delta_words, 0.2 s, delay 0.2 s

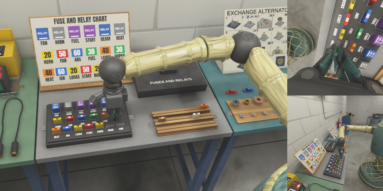R -61 857 721, 1 100 -1, -20 1 98, 8. Base. Camera 1747, 4 71 70, 100 -6 0

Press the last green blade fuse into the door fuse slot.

R left 12 down 12 away 2 tipleft 1 close 8 B500500500
